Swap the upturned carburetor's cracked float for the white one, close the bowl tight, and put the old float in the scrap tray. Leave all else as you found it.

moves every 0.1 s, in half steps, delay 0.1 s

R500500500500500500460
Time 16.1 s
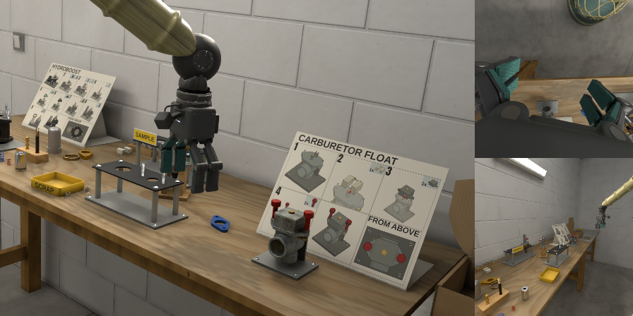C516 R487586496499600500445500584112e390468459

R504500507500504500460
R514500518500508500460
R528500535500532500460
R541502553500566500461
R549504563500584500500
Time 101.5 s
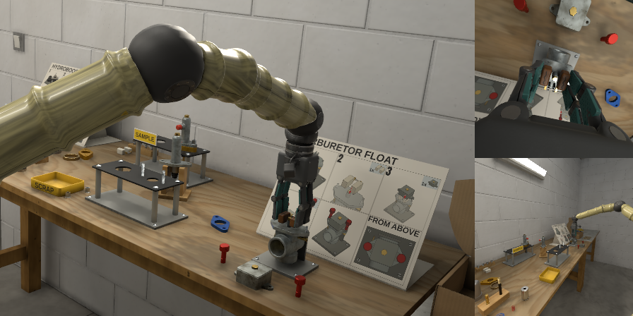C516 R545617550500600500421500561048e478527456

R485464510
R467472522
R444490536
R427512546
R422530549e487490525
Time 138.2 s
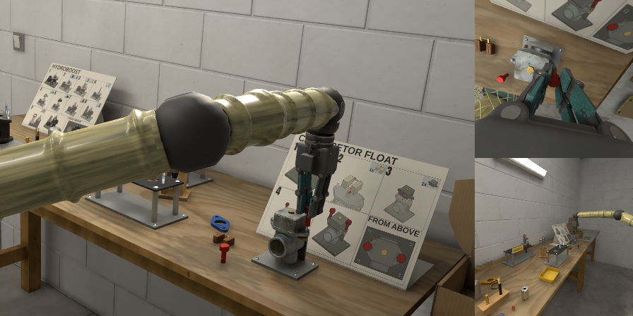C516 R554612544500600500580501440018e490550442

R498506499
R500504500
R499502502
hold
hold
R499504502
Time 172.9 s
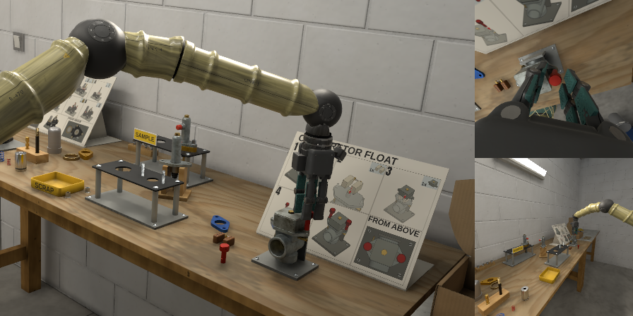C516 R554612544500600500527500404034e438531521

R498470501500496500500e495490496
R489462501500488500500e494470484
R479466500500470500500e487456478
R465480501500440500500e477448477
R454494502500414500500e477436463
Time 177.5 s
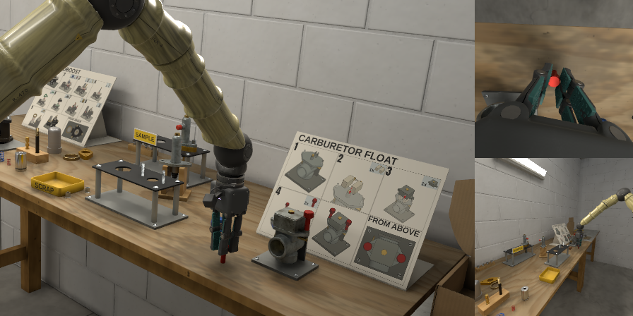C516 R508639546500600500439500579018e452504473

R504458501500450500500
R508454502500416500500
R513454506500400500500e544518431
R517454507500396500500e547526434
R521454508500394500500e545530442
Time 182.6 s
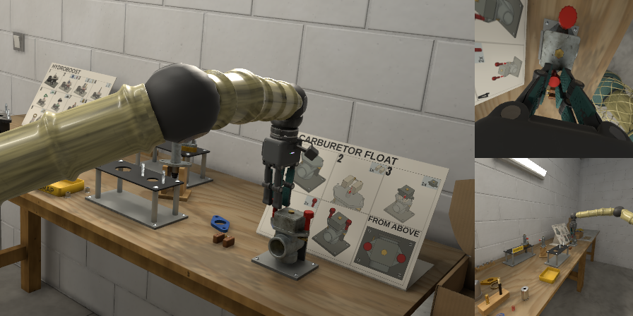C516 R536612558500600500425500434018e485540450

R497504503500608500500e486476513
R499504504499608502500
R499504504501608502500
R497504503500608500500e483474516
R499504504500608500500
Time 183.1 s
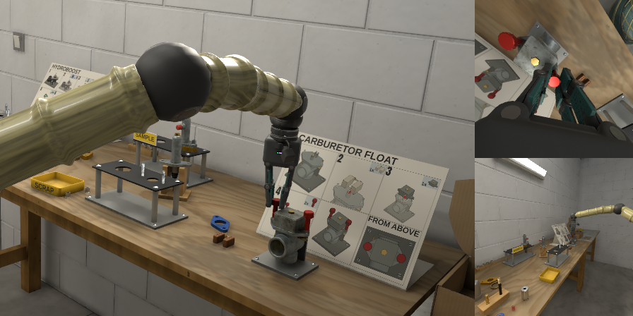C516 R536612558500600500408500540018e480531454

R499504504501606502500
R499504504500606500500e478474521
R499504504499608502500
R499504504501608502500
R499504504500608500500e474474526
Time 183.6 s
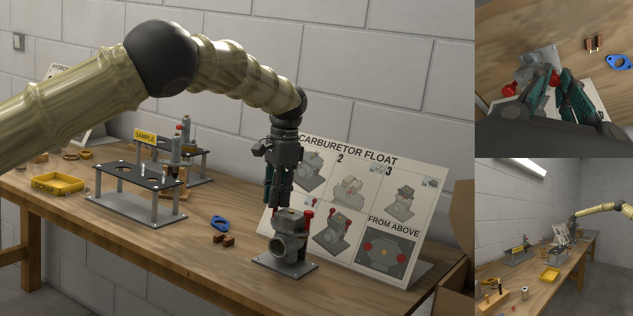C516 R536612558500600500487500599018e473523460

R499504504500606500500
R499504504500606500500
R499504504500608500500e471474531
R499504504500608500500
R499504502502606501500
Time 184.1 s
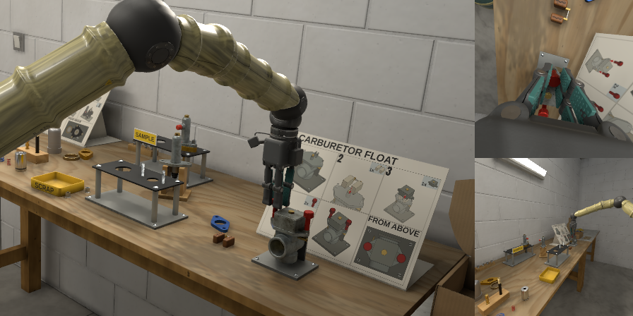C516 R536612558500600500571500570018e467518466

R499504504502608501500e467480537
R499504504500608500500
R499504504500606500500e465484542
R499504504500592500500
R498504501500568500500
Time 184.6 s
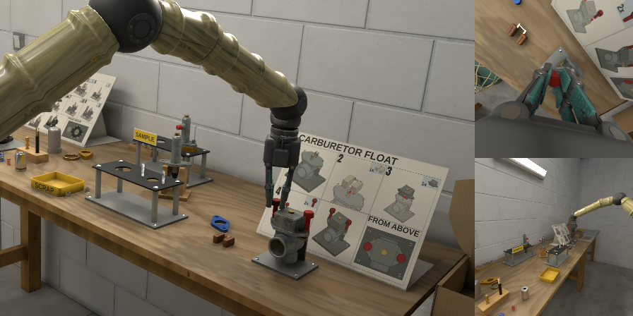C516 R536612558500600500597500476018e458512477

R498504501500552500500
R498504501499546502500e469496543
R498506501499544502500e443496580
R497504503498528499500e447498572
R497504503498510499500
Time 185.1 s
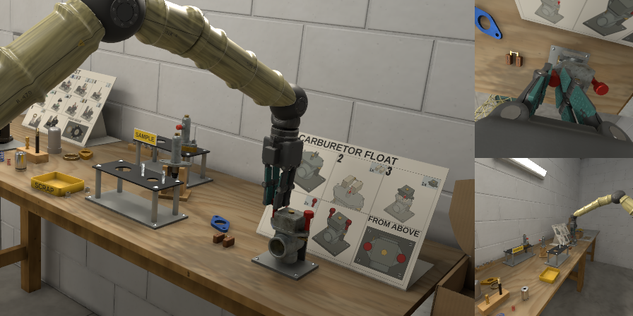C516 R536612558500600501571501429018e448510489

hold
hold
R498500501500498500512e493502510
R498498501500492500500e487502517
R498498501500462500500e496500505
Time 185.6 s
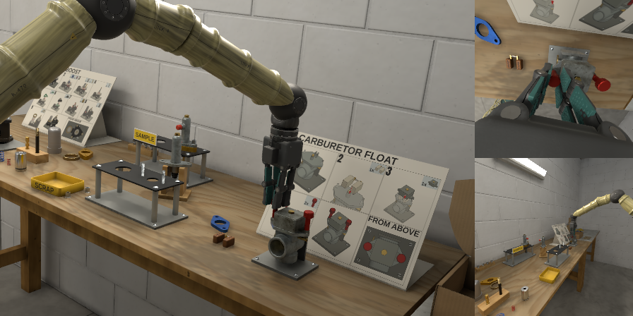C516 R536612558500600500567500426019e445510494

R499498502500428500500
R500498500500408500500
R501500498500398500500e536500454
R500500500500394500500
R499498502500394500500e539506450
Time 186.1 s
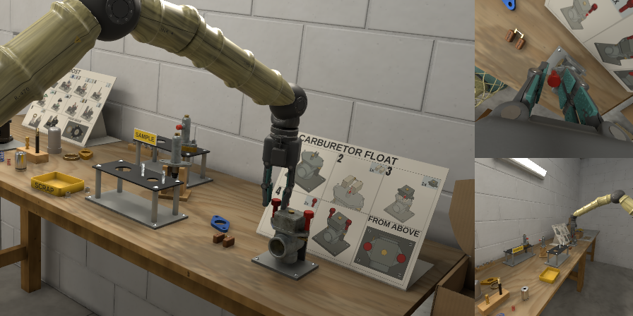C516 R536612558500600500600500495030e451510486

R500498500500394500500
R500500500500392500500
R498502499500392500500e538516454
R498500499501394498500
R500498500501394498500e535520458
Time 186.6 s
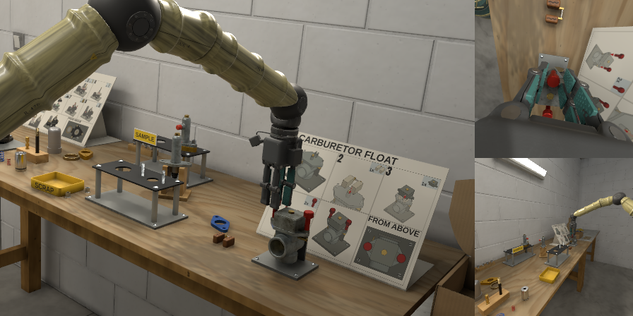C516 R536612558499600500564501577030e459513476

R499498502500394500500
R500502500498394499500
R500502500500394500500e534524466
R498498499500392500500
R500500500500392500500e531530469
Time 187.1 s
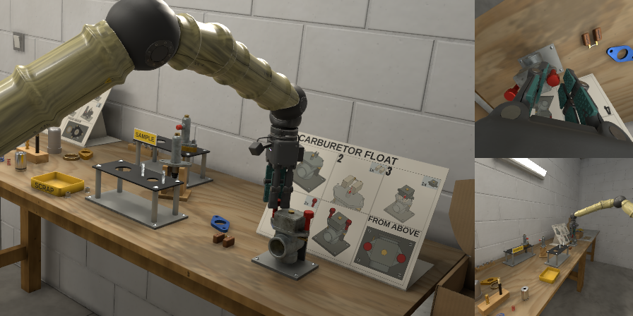C516 R536612558500600500468500595030e468518465

R498500501500394500500
R500500500500394500500e526530472
R498500499500394500500
R500500500501394498500e525530476
R499500502501392498500
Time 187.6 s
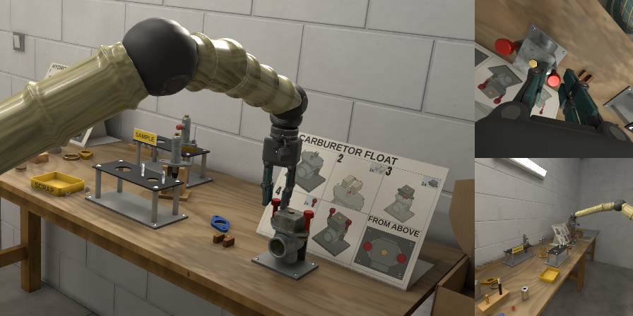C516 R536612558500600500402500522030e476526458

R500500500500392500500
R498500499498394499500e521530483
R498500499499394498500
R499500502500392500500
R500500500500392500500e516530486
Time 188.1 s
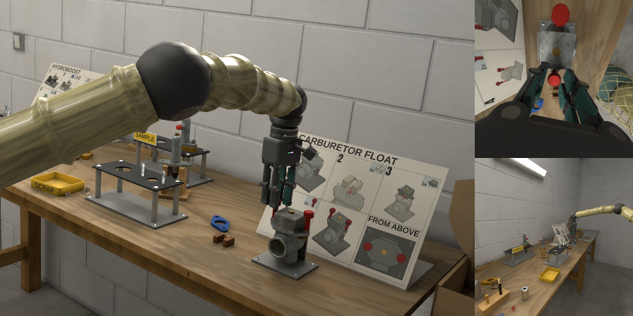C516 R536612558501600500431500428030e482534452

R499500502500394500500
R498500499500398500500e516528488
R500498500501398498500
R498502499501398498500
R498500501500398500500e515532492
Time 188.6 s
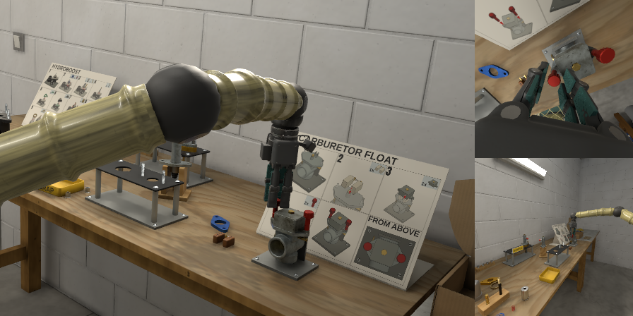C516 R536612558500600500524500403030e486541449

R499500502498398499500e517542490
R501502498498414499500
R500500500500454500500
hold
R498498501
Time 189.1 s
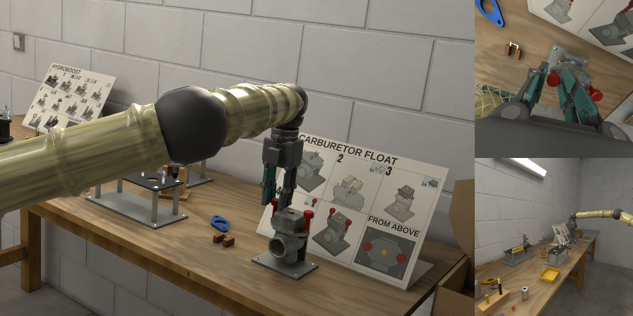C516 R536612558500600500586500449030e489548447

R500500500500500500479
R500500500
hold
hold
R498500501500518500500
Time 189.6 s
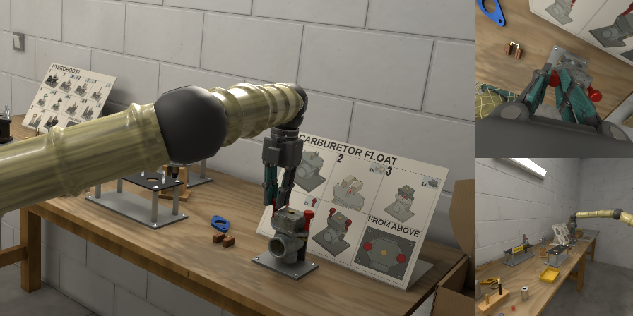C516 R536612558500600500586500449018e489548447

R498500501500558500500e497492503
R498500501500588500500
R498498501500600500500
R498498501499602502500e490480506
R498498501501602502500
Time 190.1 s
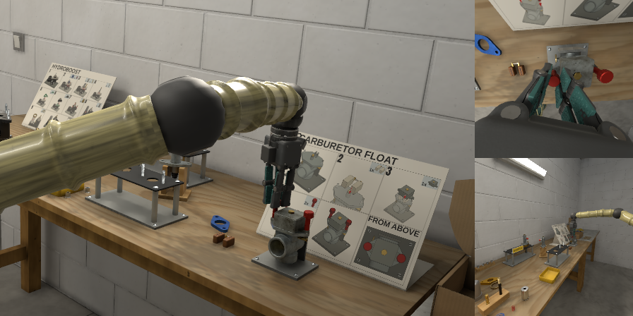C516 R536612558500600500544500410018e487544448

R498498501502602501500e490478508
R498498501500602500500
R499498502500602500500e487478509
R499498502500604500500
R499498502500606500500
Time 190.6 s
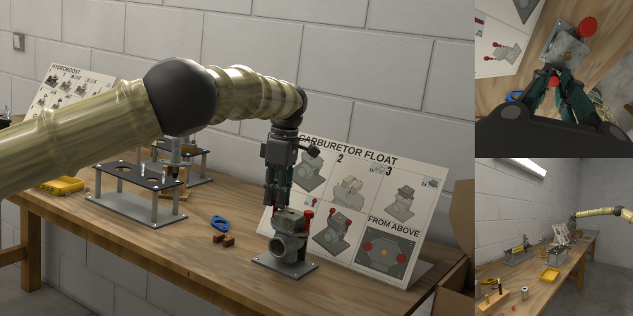C516 R536612558500600500450500413018e484538450

R499498502500608500500e484474512
R499498504500608500500
R499498502502606501500
R499498502502606501500e481472517
R499498502500608500500
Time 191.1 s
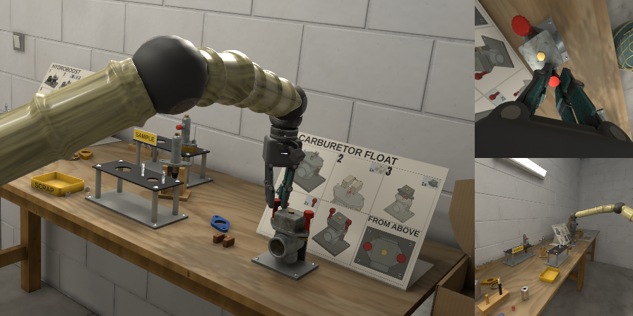C516 R536612558500600500400500497018e479530454

R499498502499608502500e480474521
R499498504499606502500
R499498502500606500500
R499498502500608500500e474474526
R499498502500608500500
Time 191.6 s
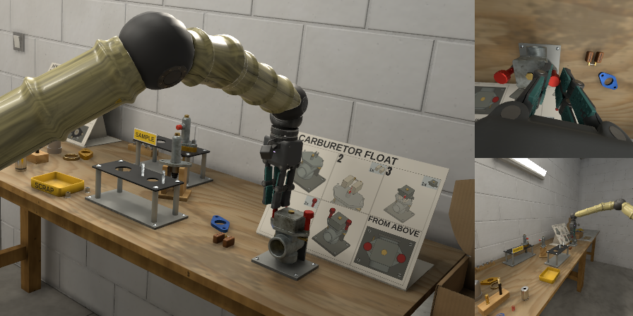C516 R536612558500600500446500584018e473523461

R499498502500608500500
R499498502500606500500e471476531
R499498502500606500500
R499498502500608500500
R499498502500608500500e467478538
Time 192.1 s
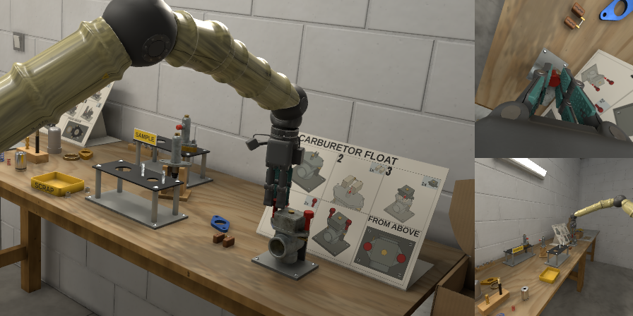C516 R536612558499600500544500590018e465516469

R499498502500606500500
R498498501500606500500
R498498501498606499500e463488544
R498498501498608501500
R498498501500608500500
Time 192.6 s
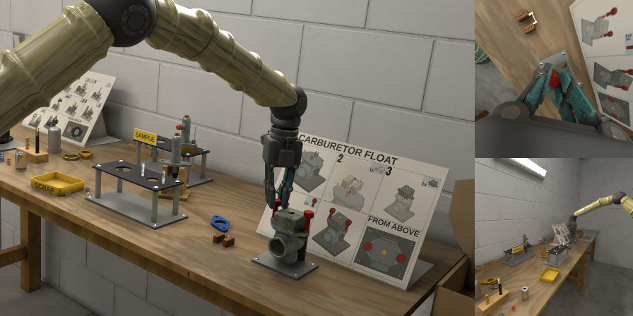C516 R536612558500600500600500508018e455511480

R498498501500606500500
R498498501500600500500
R498498501500566500500
R498498501500524500500
hold
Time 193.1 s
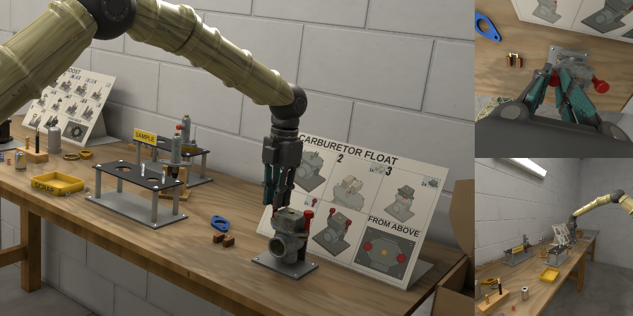C516 R536612558500600500569500427018e445510492

hold
R498498501500498500512
hold
hold
hold
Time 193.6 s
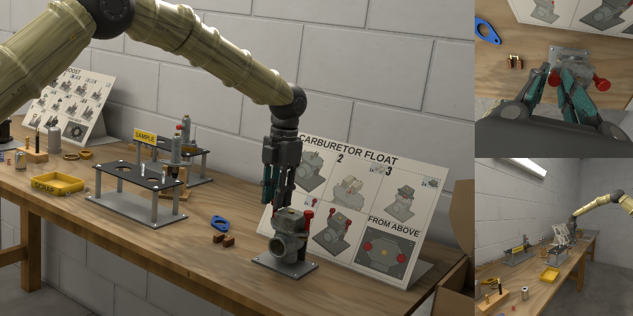C516 R536612558500600501567500426031e445510493

R500500500500480500500
R500500500500436500500
R500500500498404499500
R500500500498394499500
R500500500500394500500e541506449
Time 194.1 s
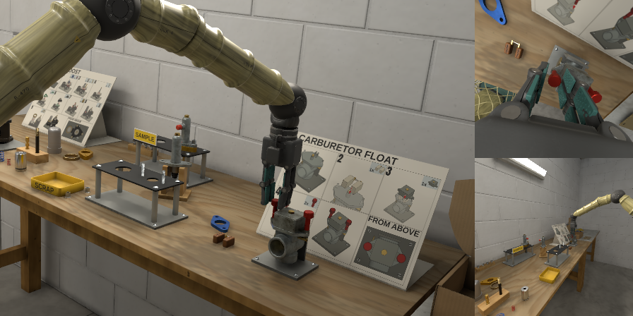C516 R536612558500600500595500470030e450510486

R500498500500394500500
R501500498500392500500
R498500499500392500500e540518453
R498500501500394500500
R500500500500394500500
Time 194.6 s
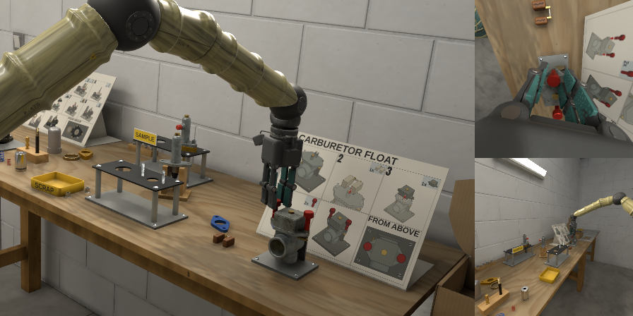C516 R536612558500600500575500566030e461514473

R500500500500394500500e535522462
R499500502500394500500
R500500500500392500500e535526464
R498498499500392500500
R498500499500394500500
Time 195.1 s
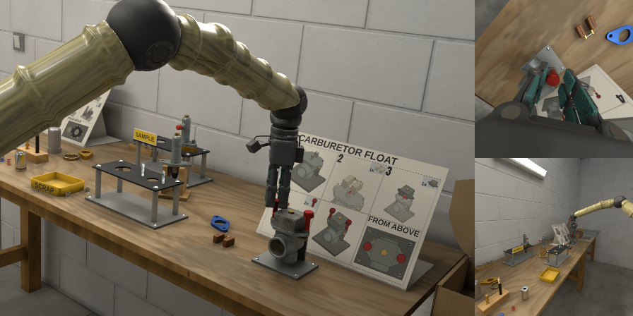C516 R536612558500600500492500600030e468519465

R500500500500394500500e528530473
R500500500501394498500
R500500500501394498500e526530474
R498498501498392499500
R498500501498392499500e524532480
